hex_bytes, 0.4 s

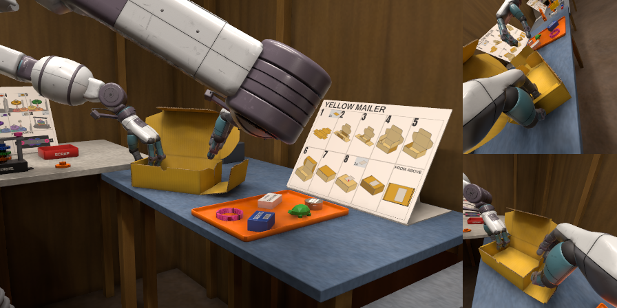R -48 218 1259, -42 85 32, 12 -30 95, 45, tips 21 25 153, 30 90 155, 6 90 154. L -273 314 1426, 4 99 10, -92 0 40, 3, tips 22 -47 151, 31 -70 153, 6 -70 152. Base. Camera 362, 0 19 98, 100 0 0

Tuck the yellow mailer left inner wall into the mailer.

76E7C170895262C535ACC8028127FF7FF7FA7FE80180380A6FF7E68208337F8990FFF800800800800800800800800800800800800
